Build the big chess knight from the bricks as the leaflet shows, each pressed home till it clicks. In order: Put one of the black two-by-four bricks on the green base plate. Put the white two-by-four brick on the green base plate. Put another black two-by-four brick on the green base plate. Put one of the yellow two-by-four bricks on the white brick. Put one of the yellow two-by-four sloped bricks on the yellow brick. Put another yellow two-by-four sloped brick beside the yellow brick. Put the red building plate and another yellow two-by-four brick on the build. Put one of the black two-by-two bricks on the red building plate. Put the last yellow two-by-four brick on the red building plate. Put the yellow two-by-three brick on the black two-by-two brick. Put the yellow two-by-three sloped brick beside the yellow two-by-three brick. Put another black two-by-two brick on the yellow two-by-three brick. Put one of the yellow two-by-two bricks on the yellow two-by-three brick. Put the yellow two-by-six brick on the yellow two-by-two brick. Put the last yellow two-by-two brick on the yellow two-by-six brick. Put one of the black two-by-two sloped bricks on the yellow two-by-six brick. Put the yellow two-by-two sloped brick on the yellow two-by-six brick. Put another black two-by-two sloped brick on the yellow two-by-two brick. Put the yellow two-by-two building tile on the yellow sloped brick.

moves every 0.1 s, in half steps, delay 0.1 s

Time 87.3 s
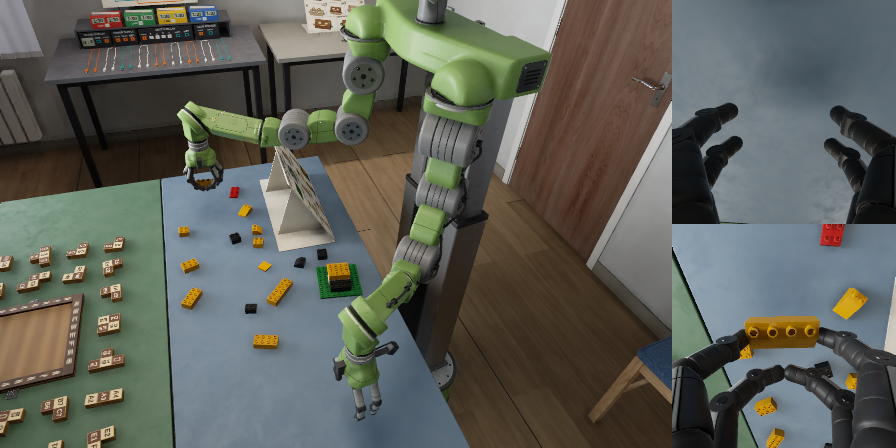C541 R399731564498600500599502514057t518463646i518536646m482507639r482493639e478677560 L515741386499600500539500408086t518551646i518449646m482449646r482551646e552700450

R571454401
R577464401
R582472401
R587480405
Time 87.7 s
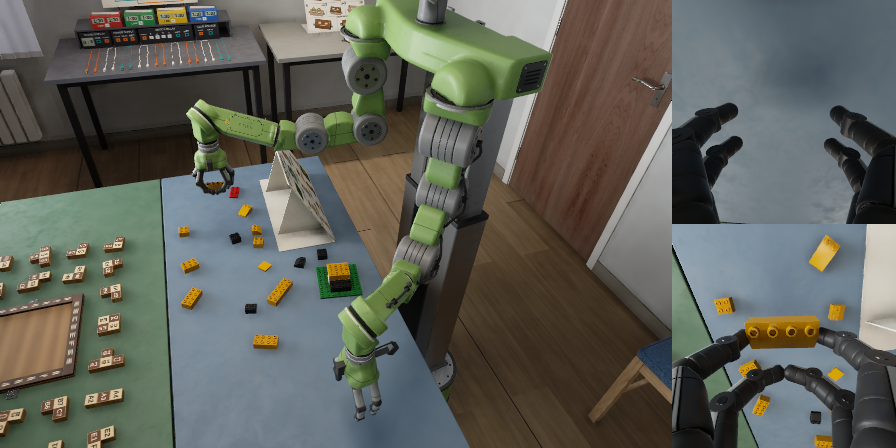C541 R414722544498600500599502514057t518463646i518536646m482507639r482493639e491677554 L515741386499600500539500408086t518551646i518449646m482449646r482551646e552700450

R589486405
R592492408
R595498412e548518489
R600506415e547522492
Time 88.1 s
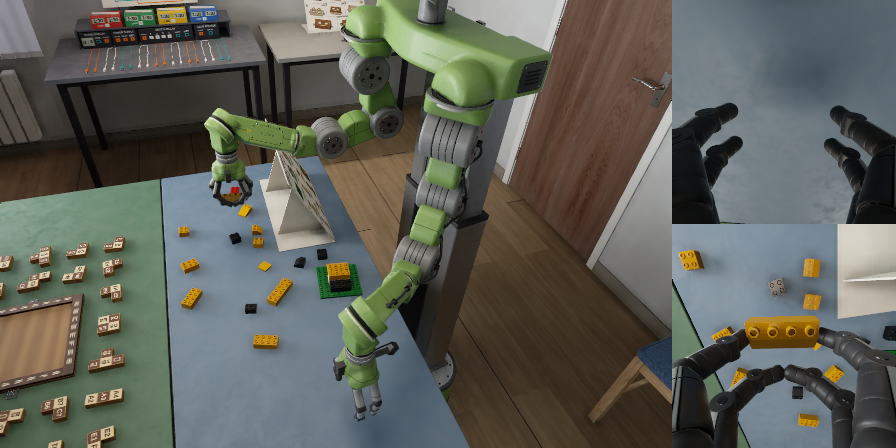C541 R432719524499600500599501514057t518463646i518536646m482507639r482493639e503679551 L515741386499600500539500408086t518551646i518449646m482449646r482551646e552701450

R601510418e545522498 Le500496500
R604514421e544516502
R607518426e540514505
R610526431
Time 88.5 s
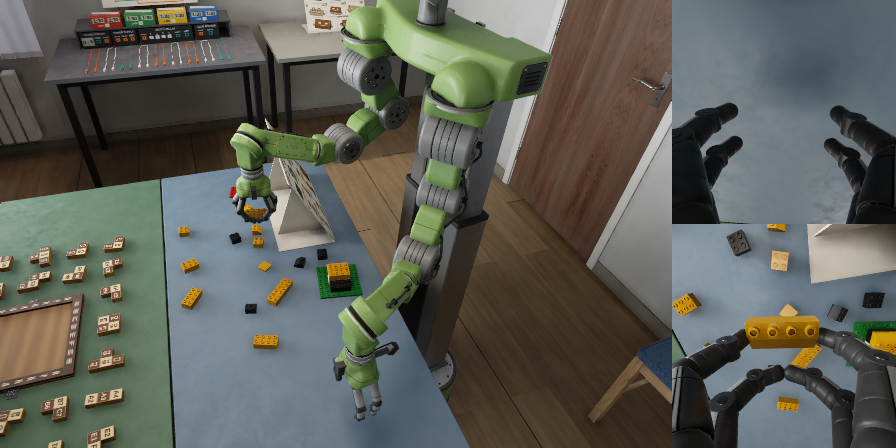C541 R452721507499600500599501514057t518463646i518536646m482507639r482493639e513683552 L515742386499600500539501408086t518551646i518449646m482449646r482551646e552700450

R608528435499502497500
R610534438e526520511
R610536442
R613542447
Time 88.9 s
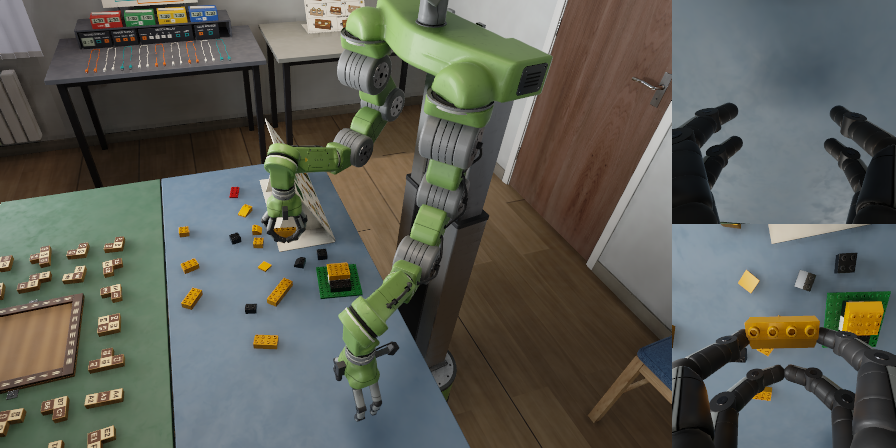C541 R474727494499600501599501514057t518463646i518536646m482507639r482493639e518687554 L515742386499600500539501408086t518551646i518449646m482449646r482551646e552700450

R611548451
R610558455
R604566459
R591574467
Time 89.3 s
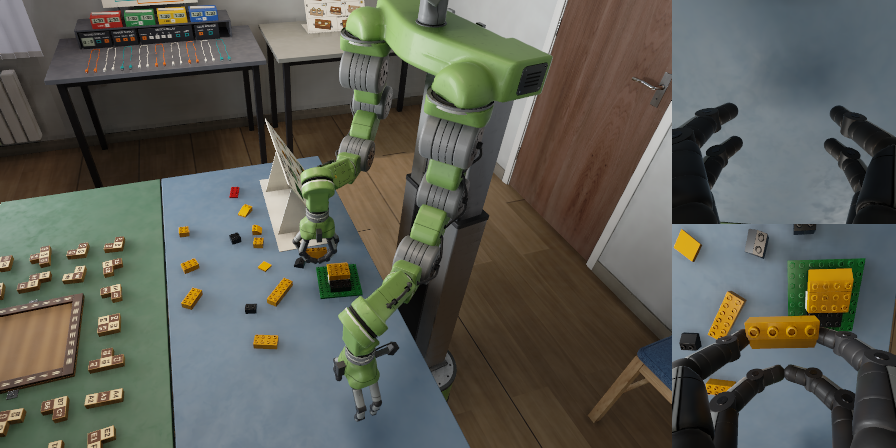C541 R497738483499600501599501514057t518463646i518536646m482507639r482493639e520695554 L515741386499600500539500408086t518551646i518449646m482449646r482551646e552700450

R573576476
R549568487
R525554494
R511532499
